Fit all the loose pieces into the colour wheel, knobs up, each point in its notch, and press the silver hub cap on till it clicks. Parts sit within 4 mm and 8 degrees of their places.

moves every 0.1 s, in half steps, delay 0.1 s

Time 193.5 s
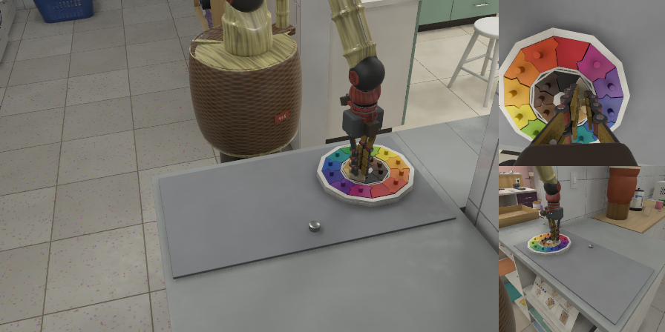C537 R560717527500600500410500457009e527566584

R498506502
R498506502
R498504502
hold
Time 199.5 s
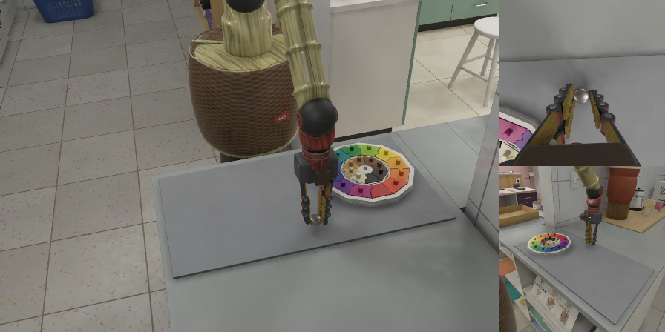C537 R527717486500600499402500479026e509579562

R545460557500528500500
R567482582502540500500
R579492599502548500500
R586498608502552500500
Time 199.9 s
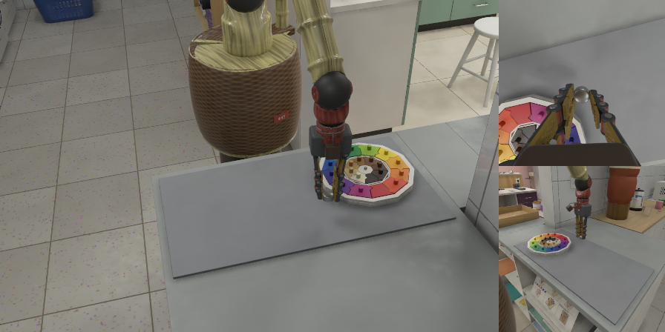C537 R538710500500600499400500502026e513569571

R586496610502554498500
R584496610502554498500
R582496605502552498500
R570500590502544500500
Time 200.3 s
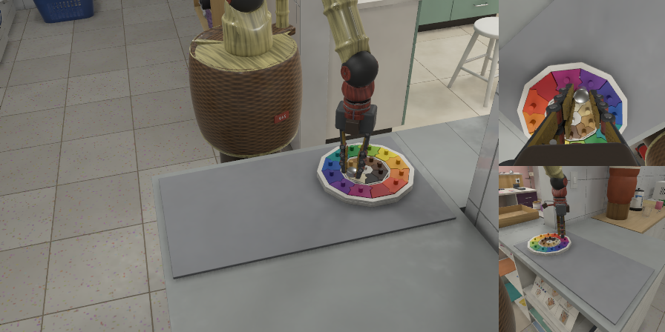C537 R556710523500600499409500541026e523562583

R553502568502534500500
R532506542502522498500
R513510521502512498500
R503512506
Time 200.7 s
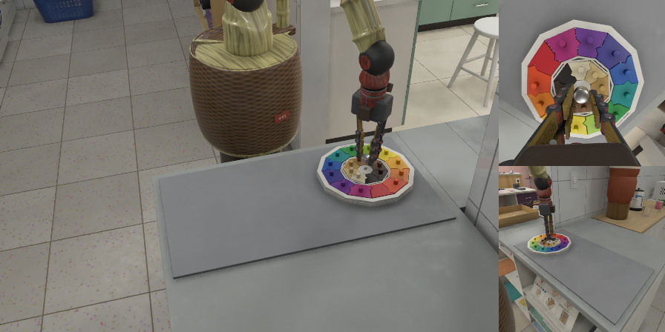C537 R567711536499600499420500560026e529561590

R498512500
R498506500
R498502500
hold
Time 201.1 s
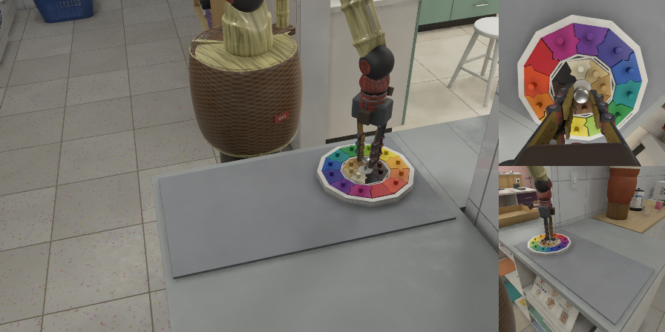C537 R567714536500600500420500561026e530562589

hold
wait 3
R494498501
R494498499
hold
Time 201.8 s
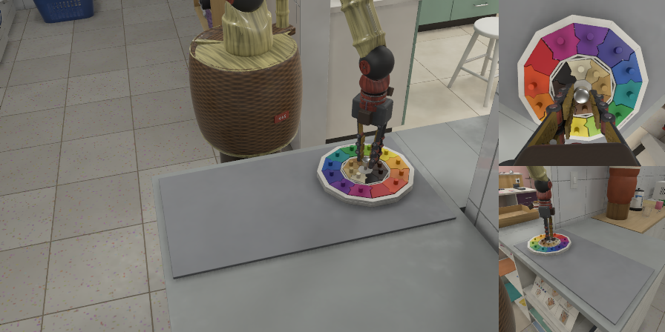C537 R567714536500600500420500561026e530562589

R496496501
hold
hold
R498498500
R498502502
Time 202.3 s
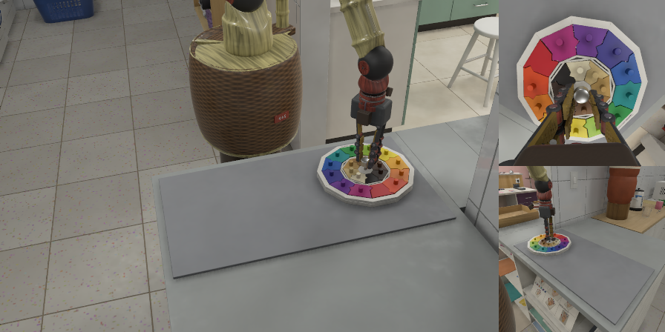C537 R566714535500600500420500561026e530562589

R498504502
R498506502
R498506500
R498508500
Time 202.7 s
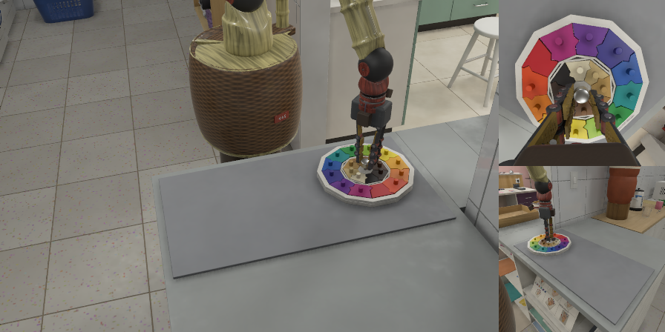C537 R567716536500600500420500561026e531563588

R496506501
R496506501
R496508502
R498508502
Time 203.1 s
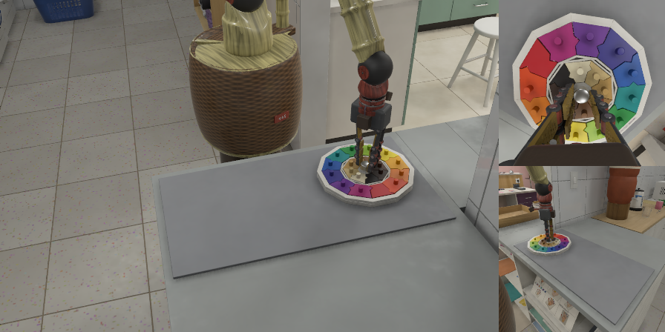C537 R567718535500600500420500561026e531564588

R498508502
R496510501
R496510501
R496510502
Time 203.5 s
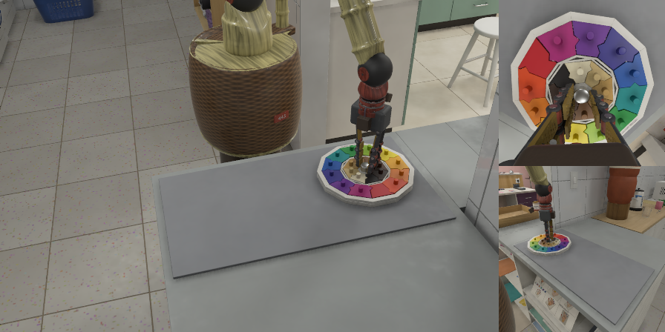C537 R567719535500600500420500561026e532565587

hold
hold
R496504502500500500514
R496500502500500500508
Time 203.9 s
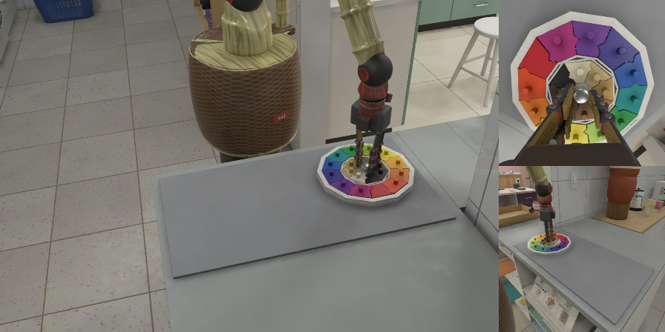C537 R567719535500600500420500561026e532566587

R496498502
hold
hold
hold
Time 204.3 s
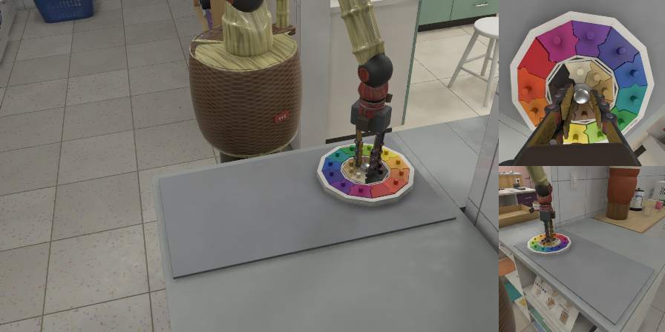C537 R567719536500600500420500561033e532565587

hold
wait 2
R498494500
R498488500
R498472500
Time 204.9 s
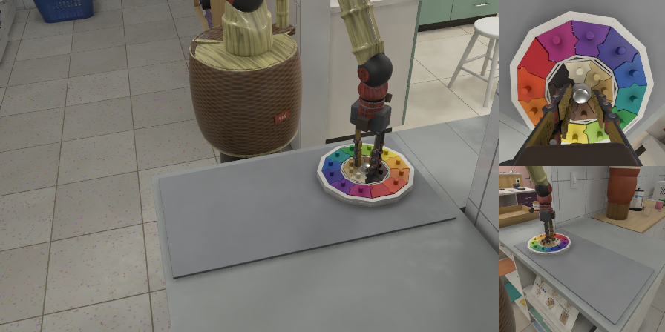C537 R567719536500600500420500561034e532565587

R496454502500500500536
R496434502
R493418507
R486408518
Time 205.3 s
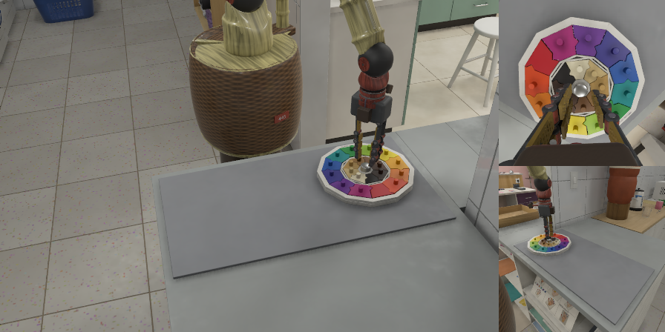C537 R566710536500600500420500561034e529560591

R478406531
R469408542
R466412547
R467426544
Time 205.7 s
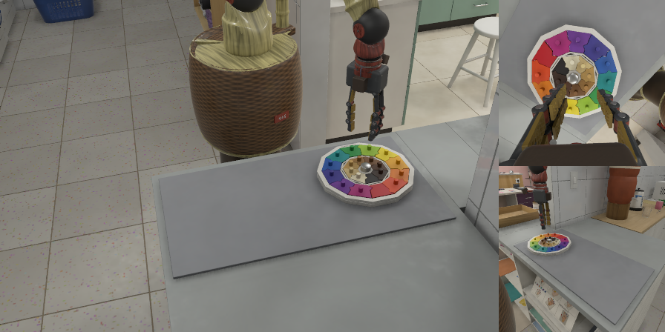C537 R562691542500600499420501561058e521547603

R473446538
R481468525
R491484511
R496494502
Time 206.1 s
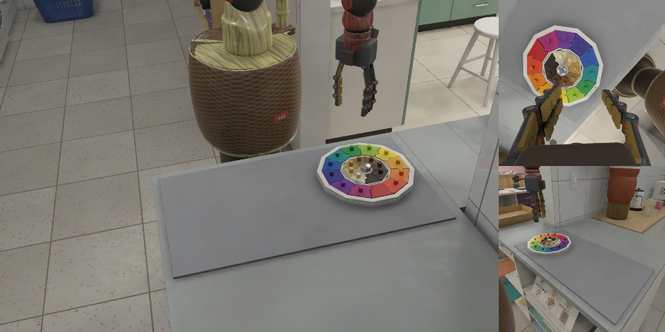C537 R557679550500600499420501561070e513540614

Re505498491
R496496501
hold
hold
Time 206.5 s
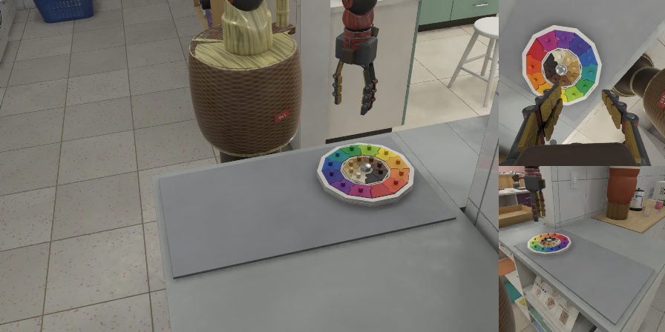C537 R557679550500600500420500561070e514539614

hold
hold
hold
hold
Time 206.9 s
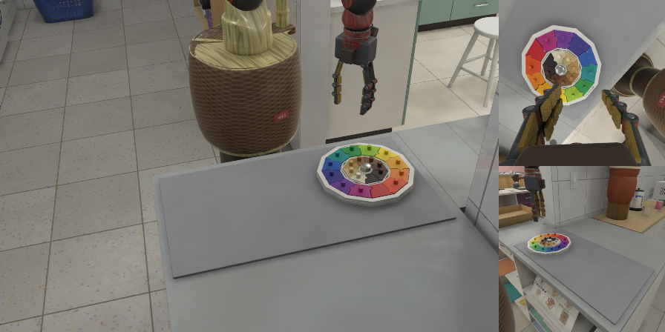C537 R557679550499600500420500561070e514539614

hold
hold
hold
hold
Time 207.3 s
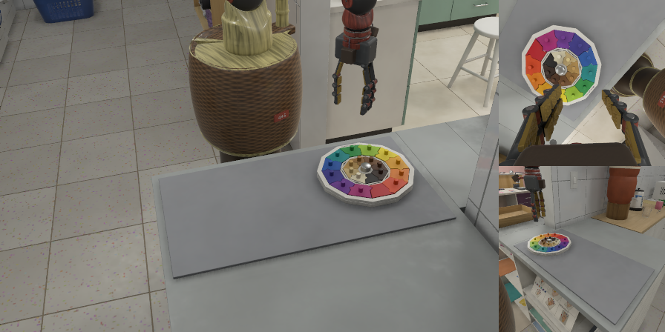C537 R557679550499600500420500561070e514539614

done
